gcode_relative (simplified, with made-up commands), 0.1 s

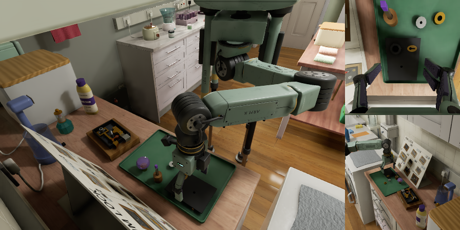R 738 -18 51, 0 0 -100, -97 26 0, 100. Base. Camera 1054 85 549, -72 -33 -61, -38 93 -6

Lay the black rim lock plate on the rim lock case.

G91 G1 X0.0 Y0.0 Z-3.6
